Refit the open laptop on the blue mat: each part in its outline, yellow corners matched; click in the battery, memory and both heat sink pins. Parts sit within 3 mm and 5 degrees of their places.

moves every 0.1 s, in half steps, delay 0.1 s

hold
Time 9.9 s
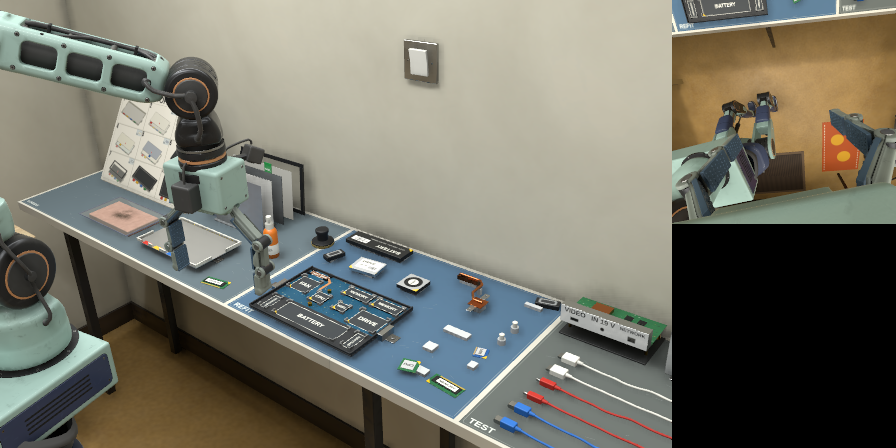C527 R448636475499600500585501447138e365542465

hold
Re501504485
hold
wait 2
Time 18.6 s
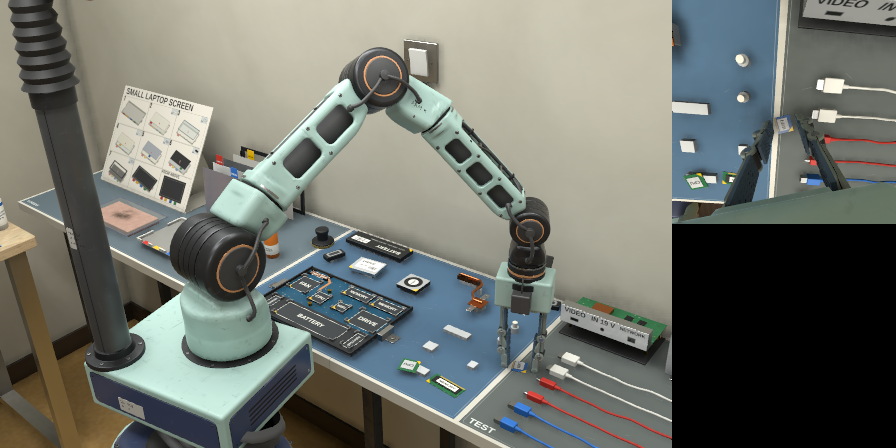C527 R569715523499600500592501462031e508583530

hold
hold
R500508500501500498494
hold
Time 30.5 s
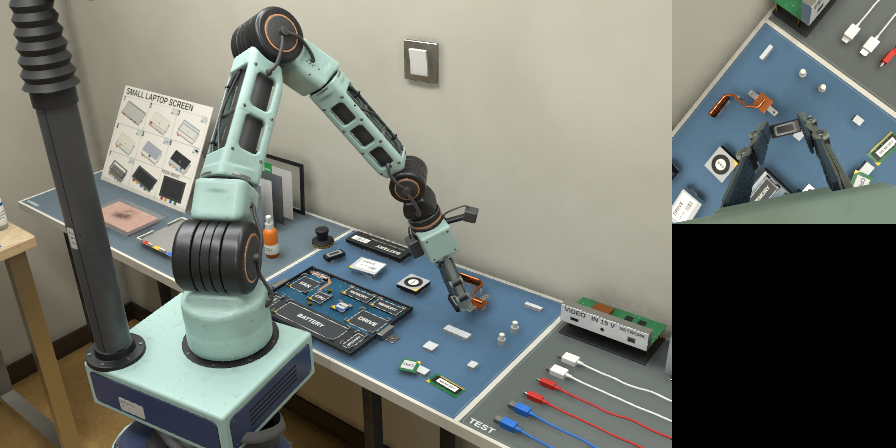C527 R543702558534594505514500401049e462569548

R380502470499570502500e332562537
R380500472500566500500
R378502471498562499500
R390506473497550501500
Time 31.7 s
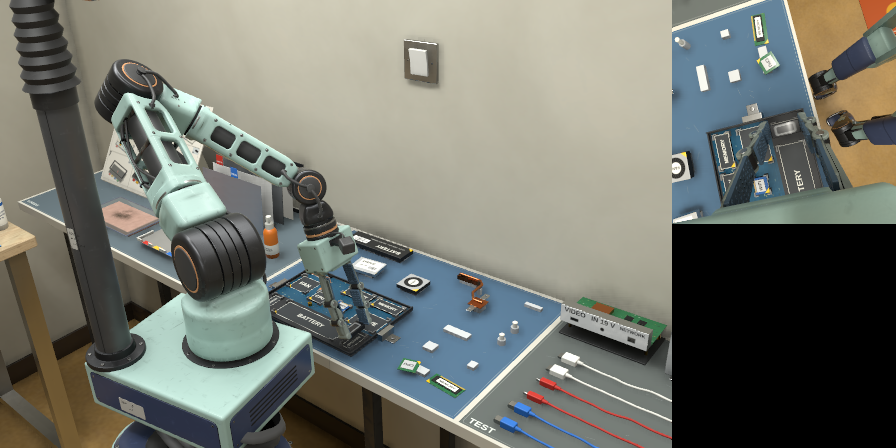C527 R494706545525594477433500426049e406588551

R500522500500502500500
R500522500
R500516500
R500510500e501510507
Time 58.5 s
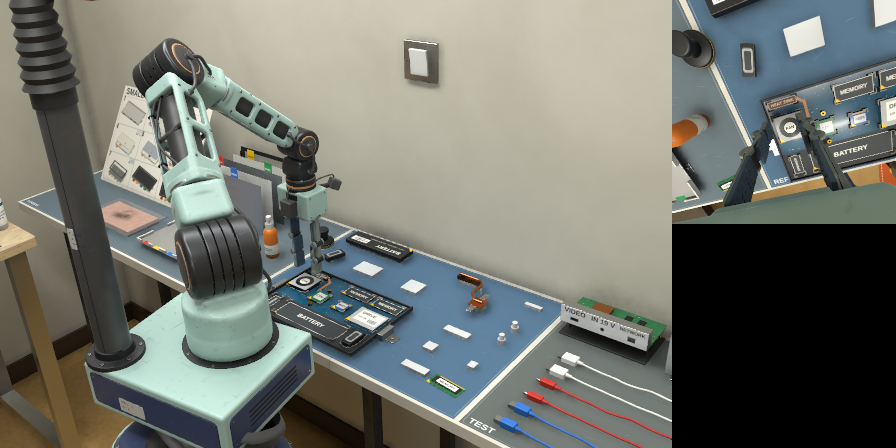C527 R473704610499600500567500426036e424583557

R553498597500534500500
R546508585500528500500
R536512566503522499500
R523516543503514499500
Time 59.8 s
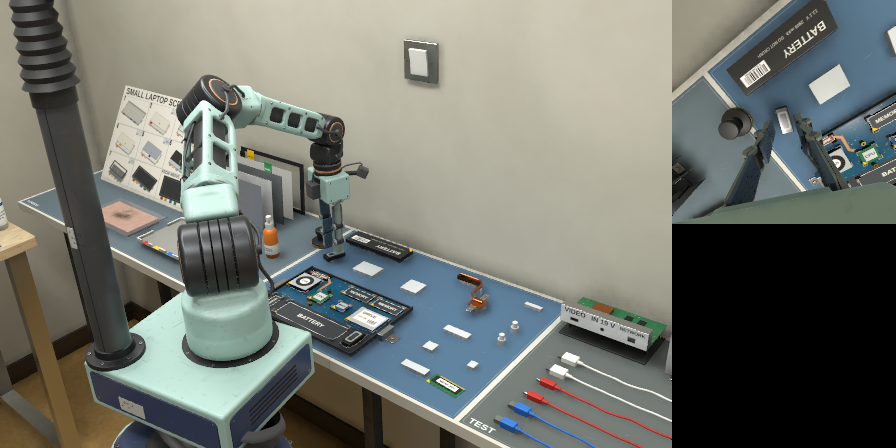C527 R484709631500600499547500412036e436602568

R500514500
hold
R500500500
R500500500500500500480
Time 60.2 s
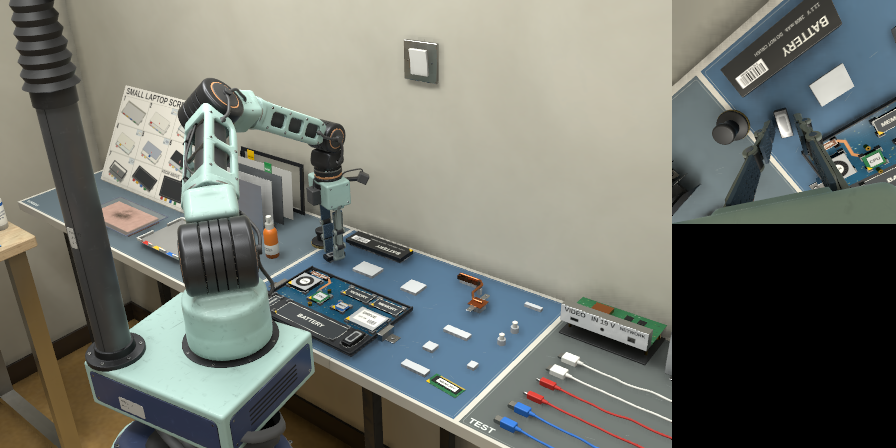C527 R485711631500600500547500412036e436603569

hold
hold
hold
hold
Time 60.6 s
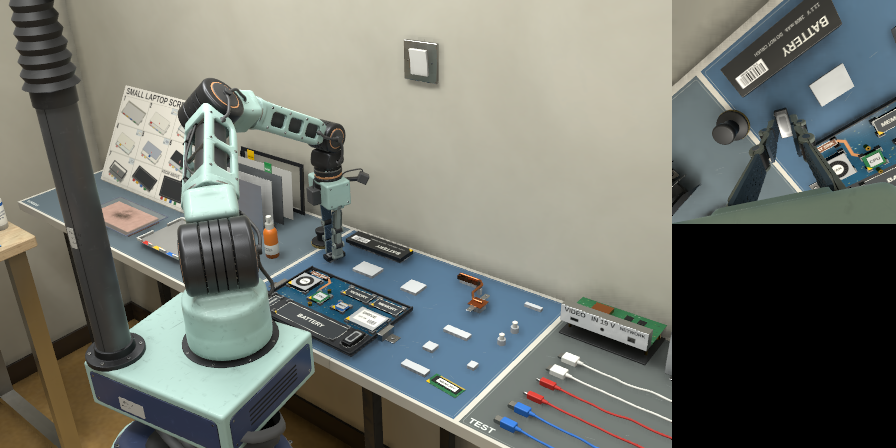C527 R485711631500600500547500412021e436603569

hold
R500500500500500500493
hold
hold
hold
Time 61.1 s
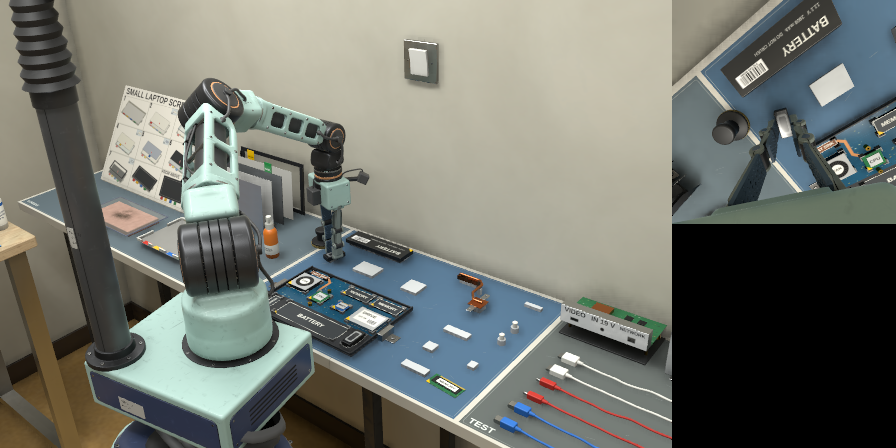C527 R485711631500600500547500412021e436603569

hold
R500486500
R496470495500498500504
R482458477500494500500e473464482
R467460456500492500500e456448471
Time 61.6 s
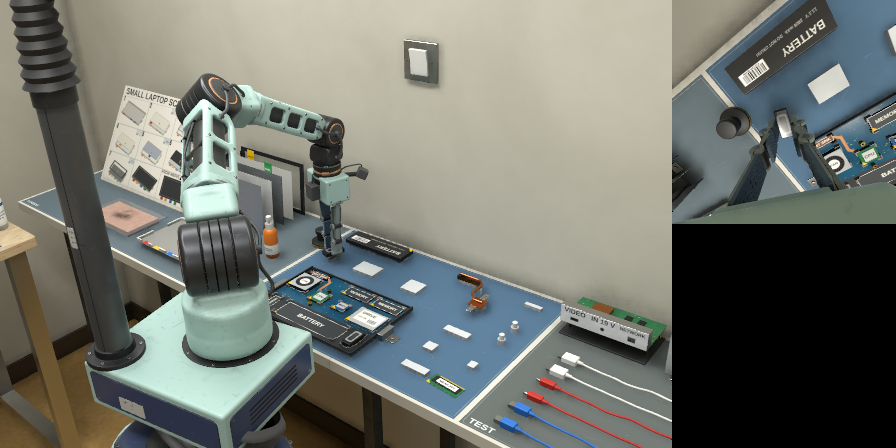C527 R483706628500600500549500413021e433598567

R447472432500488500500e444436460
R436484415498482499500e440432451
R429494407498478499500e442436446
R429500407497478501500e451442443
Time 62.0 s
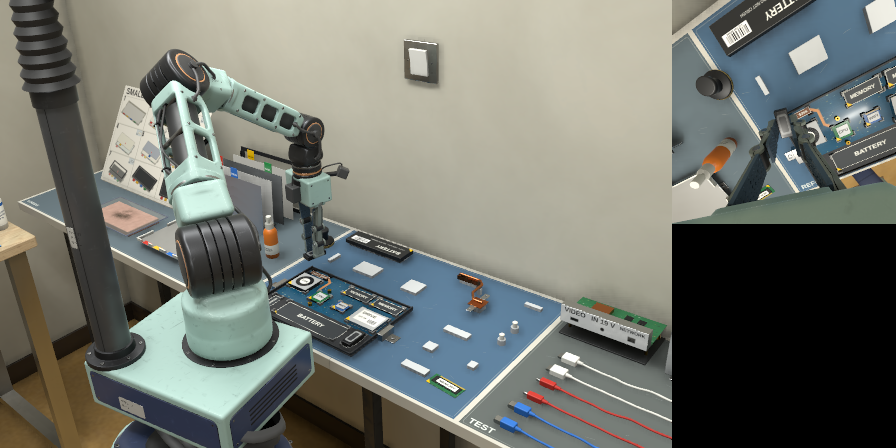C527 R470702612500600501560501420021e421584556

R427502406497478501500e459444440
R429502410497478501500e465448441
R438506419497482501500e472460450
R449512433498488499500
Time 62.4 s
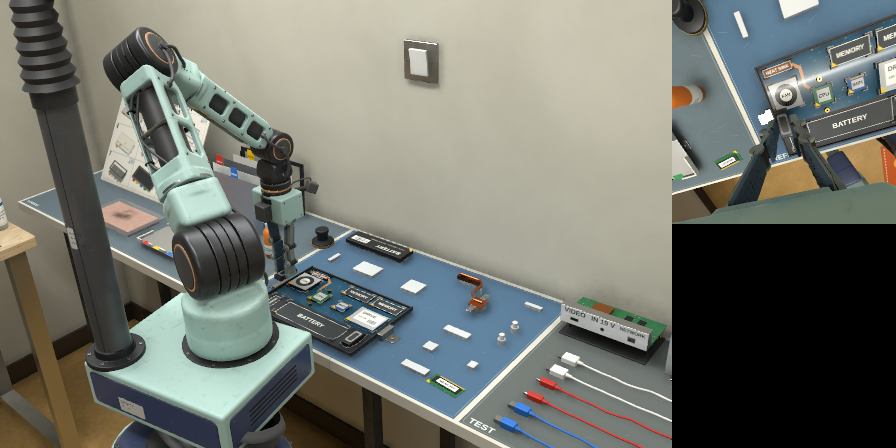C527 R455702592500600501571501430021e413572543

R466518458498492499500
R480522474
R492514489
hold
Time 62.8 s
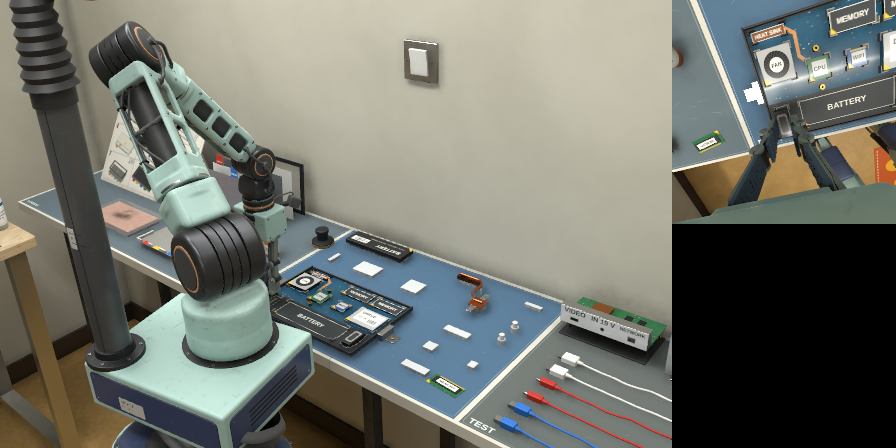C527 R450706585500600500574500433021e411571540

R500500500
hold
R500502500
R502512501
R503522499499500502500
R503524499
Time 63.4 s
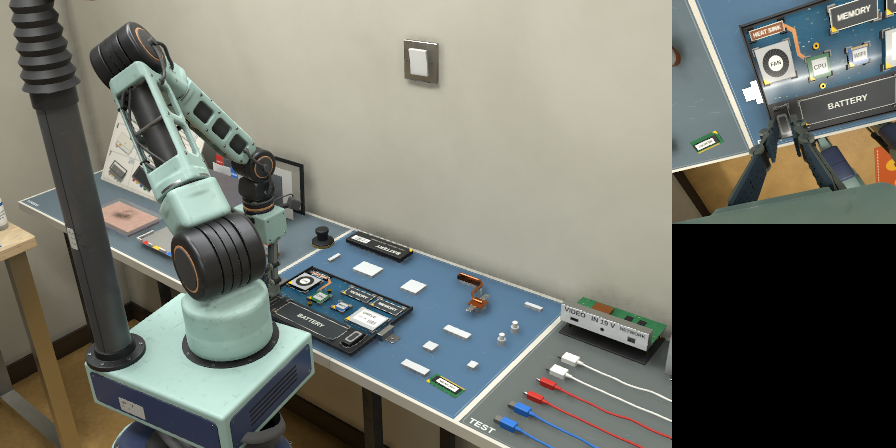C527 R450708585500600500574500433021e412572542

R502518501
R500512500
R500508500
R500506500
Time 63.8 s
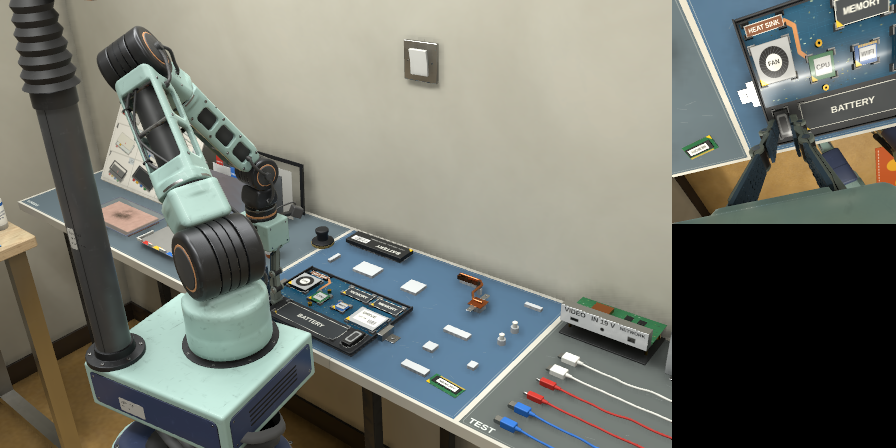C527 R450711585499600499574500433021e413573544

hold
hold
R500506500500500500510
R500506500500500500508
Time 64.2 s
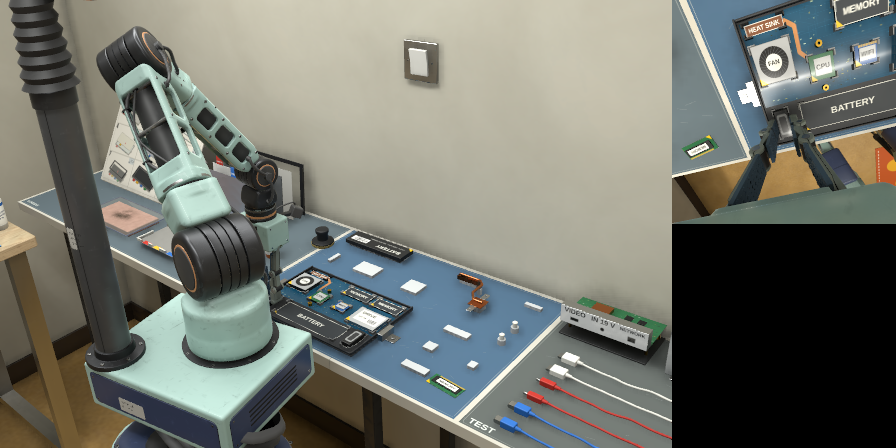C527 R450711585499600499574500433021e413573544

hold
hold
R499490502
R502474501
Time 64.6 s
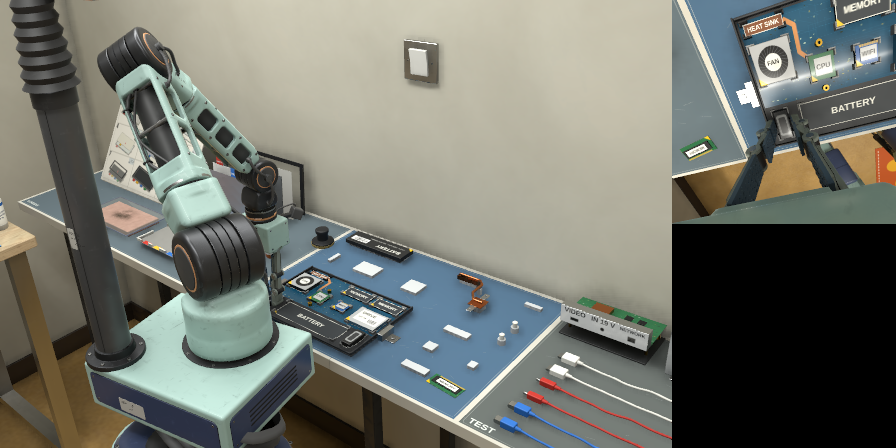C527 R450711585500600499574500433029e413573544

R521462498500500500517
R554458492497500501500e522482496
R590466488496500503500e543488513
R612484483495500504500e565500531
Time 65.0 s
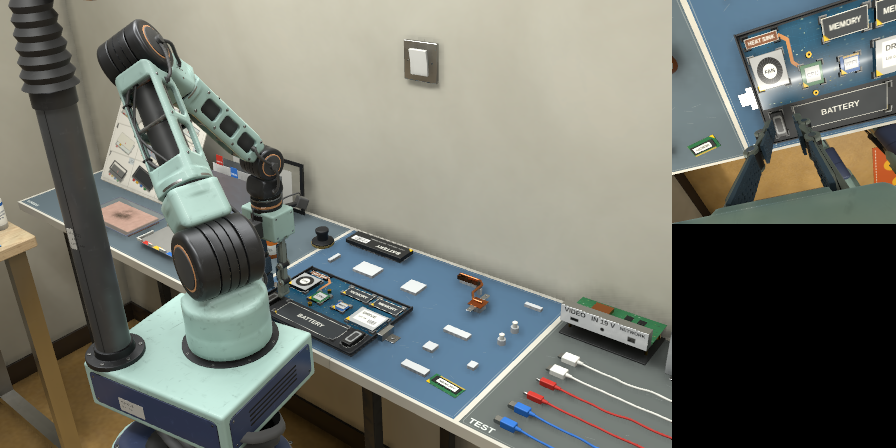C527 R458703584499600499574500433045e418569543

R626496482495500504500e578510540
R631500482494500504500e584520543
R629500481494500504500e585524541
R629500481494500504500e586530538
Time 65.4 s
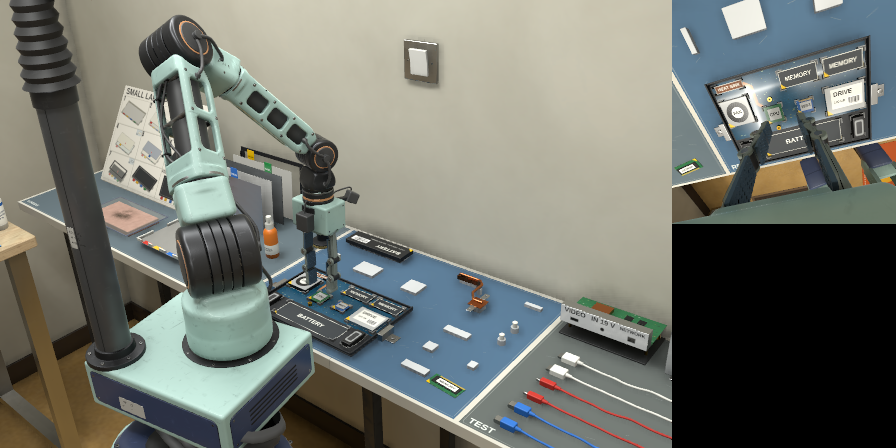C527 R485702580495600495574500433046e436573552

R626500482494500504500e589534532
R626500482494500504500e591540529
R627500480495500504500e594544523
R629500481495500504500e598548519
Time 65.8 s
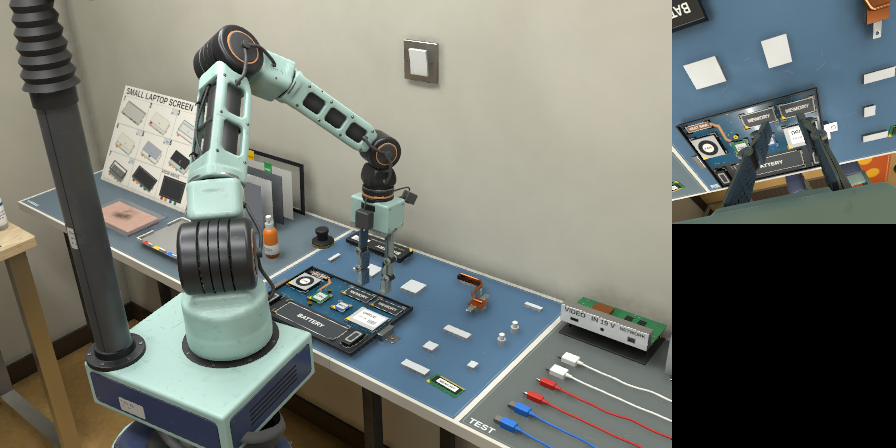C527 R509702577491599490574500433046e451579557

R626500482495500504500e600550511
R625502484494500504500e600554502
R616502483496500503500e595554495
R609504484497500501500
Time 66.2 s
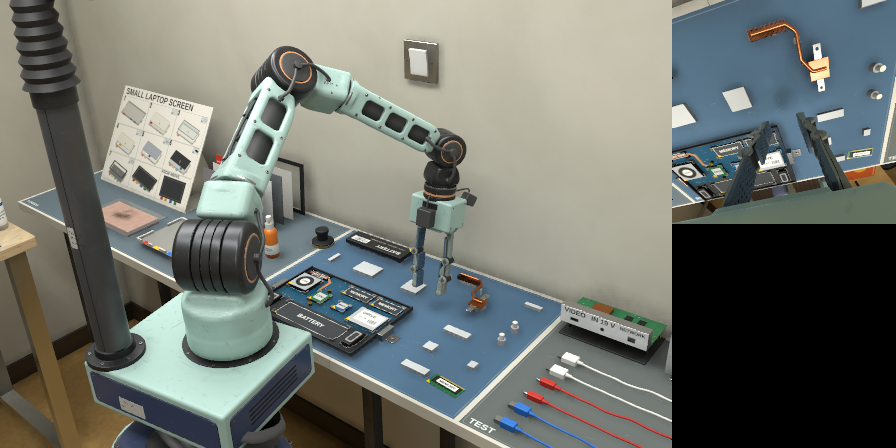C527 R541702572487598486574500433046e479593559

R585508488
R557514493500500500500
R530512498
R512506499
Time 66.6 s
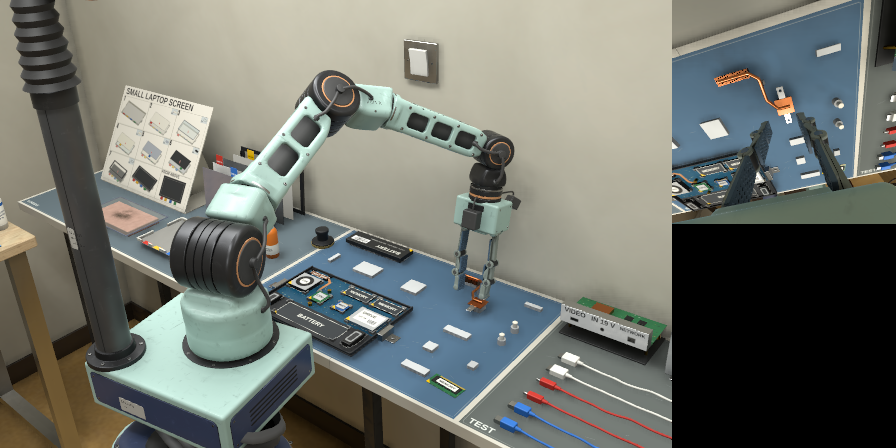C527 R557704570485598484574501433046e491602557

hold
hold
hold
R500516500
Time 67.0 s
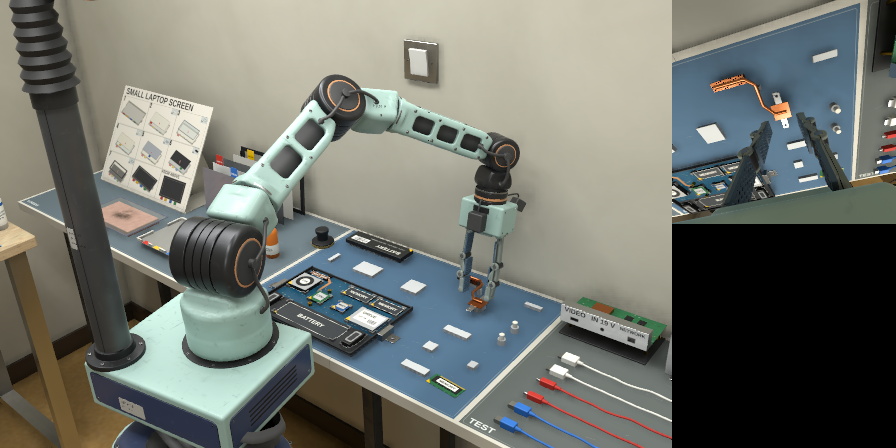C527 R558705570485598485574500433046e491601557

R499532502
R499532502
R500520500
R500512500
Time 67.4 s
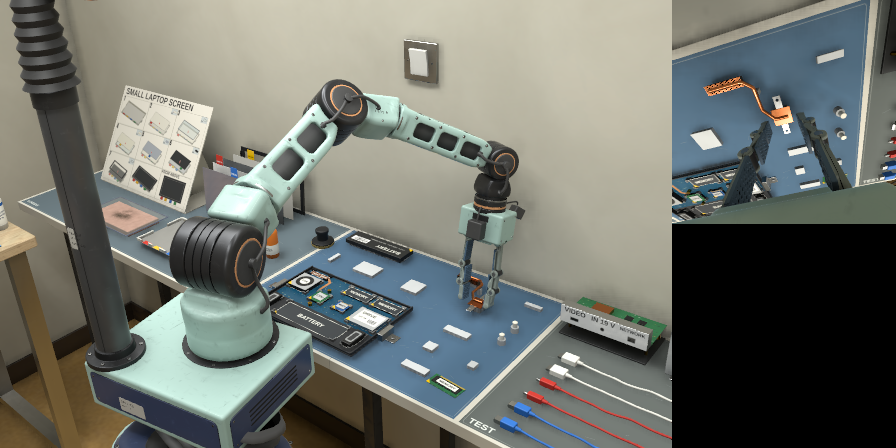C527 R558710570486598485574500433046e492604557

hold
R500502500
R500500500500500500477
R500500500
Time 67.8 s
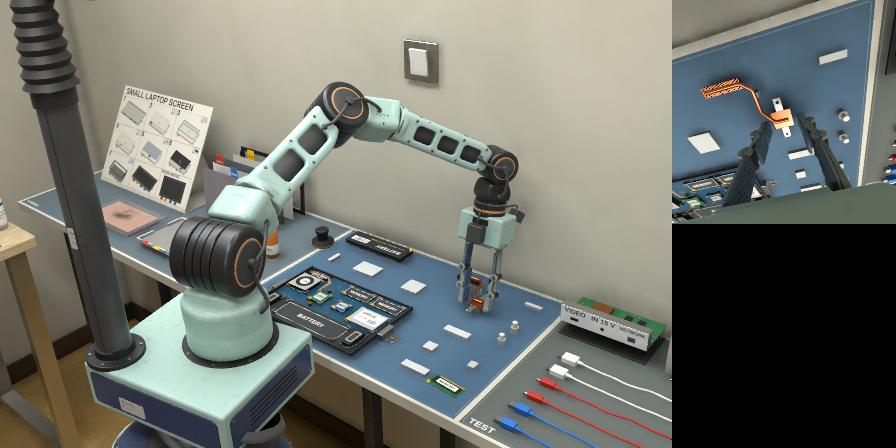C527 R558711570486598485574500433046e492605557

hold
hold
hold
hold
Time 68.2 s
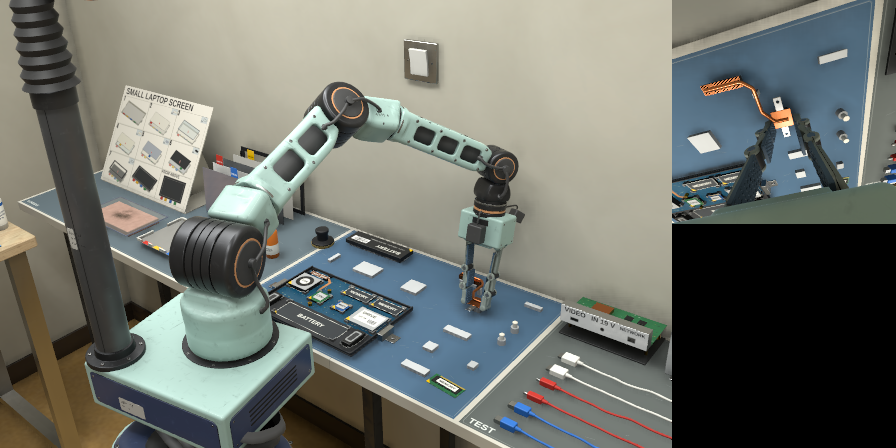C527 R558711570486598485574500433032e492605557

hold
hold
R500486500
R493470501
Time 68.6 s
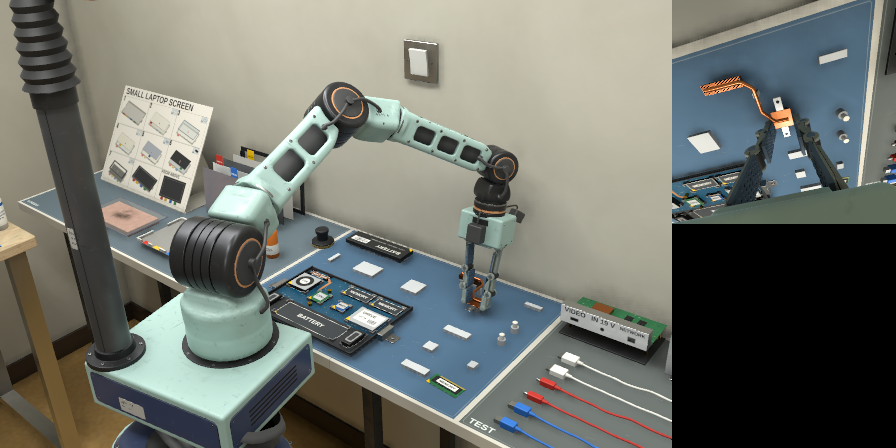C527 R558710570486598485574500433031e492604557

R470458505e465466507
R444460509
R413472516
R396486519
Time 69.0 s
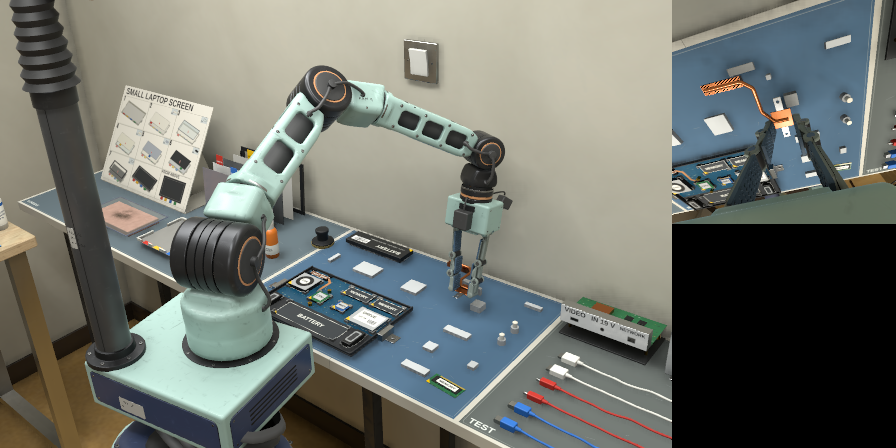C527 R549703571486598485574500433031e485598558

R384494519e410460512
R384498519
R383500521
R384500519
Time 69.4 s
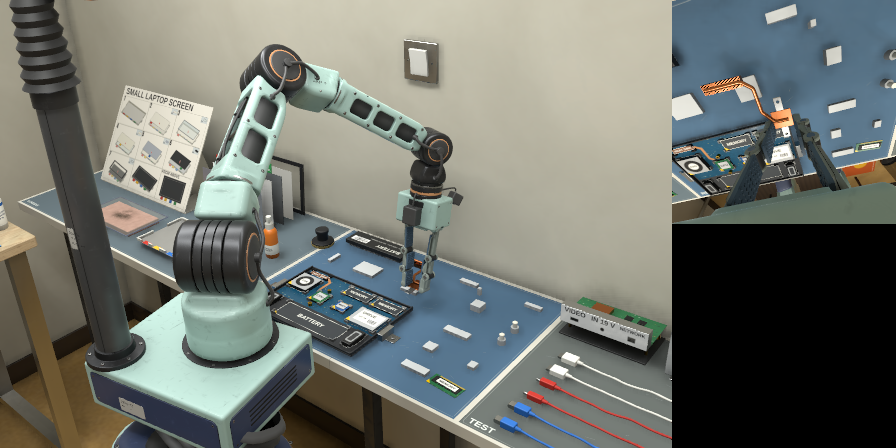C527 R520702576486598485574500433031e461586560

R386500520e420474495
R385500522e419478492
R386500520e426478487
R387502518e430480482
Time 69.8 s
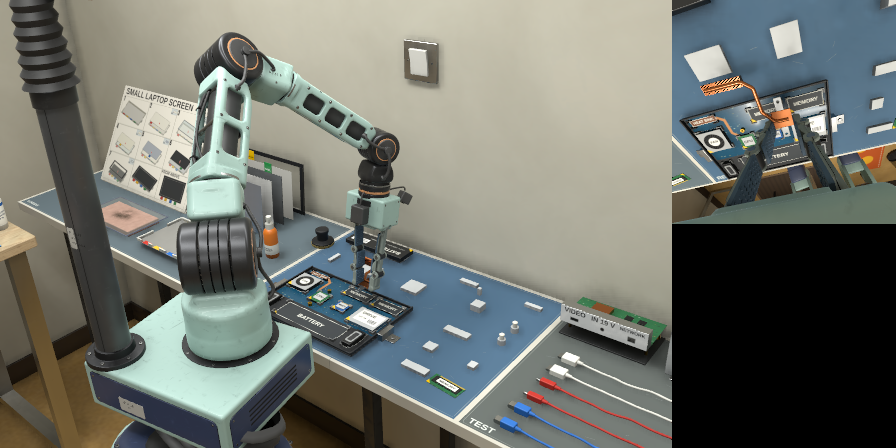C527 R495702581486598484574500433031e444580558

R401506517e440488485
R418510514e454494490
R443514511e471500496
R465518507
